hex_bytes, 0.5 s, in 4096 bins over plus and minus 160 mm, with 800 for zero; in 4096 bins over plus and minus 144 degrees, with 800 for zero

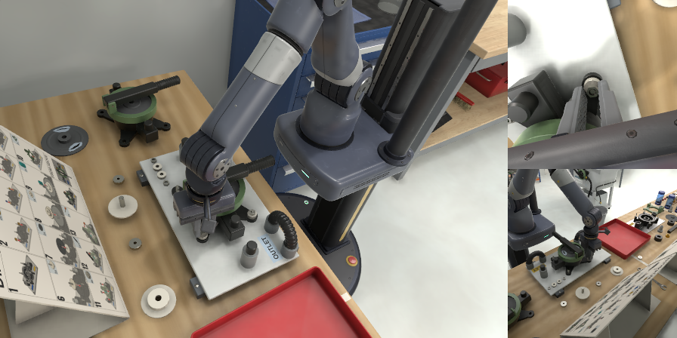R -17 705 458, 1 100 0, -90 0 -43, 17. Base. Camera 740, 10 74 67, 99 -13 0

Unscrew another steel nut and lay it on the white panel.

7FF7FE7FC801800908EC9800800800
